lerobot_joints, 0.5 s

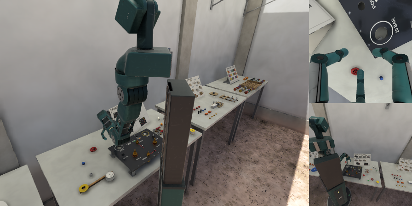R joints 53 18 81 -33 -76 -125, 299 -392 116, -1 0 -100, 30 95 0, 66, tips 0 -41 153, 35 20 152, -36 21 152. Torso joints 837. Base. Camera -4 644 899, -2 -91 -42, -100 0 4
{"j1.pos": 53.4, "j2.pos": 18.4, "j3.pos": 81.0, "j4.pos": -32.6, "j5.pos": -76.0, "j6.pos": -124.9, "grip.pos": 44, "thumb_x.pos": 0.0, "thumb_y.pos": -41.3, "thumb_z.pos": 152.6, "index_x.pos": 35.3, "index_y.pos": 20.4, "index_z.pos": 152.2, "middle_x.pos": -35.7, "middle_y.pos": 20.6, "middle_z.pos": 152.1, "t1.pos": 836.9, "forward.pos": 0.0, "left.pos": 0.0, "turn_left.pos": 0.0}

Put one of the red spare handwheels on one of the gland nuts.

{"j1.pos": 43.6, "j2.pos": 29.3, "j3.pos": 60.2, "j4.pos": -29.2, "j5.pos": -61.3, "j6.pos": -130.0, "grip.pos": 44, "thumb_x.pos": 0.0, "thumb_y.pos": -40.9, "thumb_z.pos": 152.6, "index_x.pos": 35.6, "index_y.pos": 20.2, "index_z.pos": 152.1, "middle_x.pos": -35.9, "middle_y.pos": 20.4, "middle_z.pos": 152.1, "t1.pos": 836.9, "forward.pos": 0.1, "left.pos": 0.0, "turn_left.pos": 0.0}
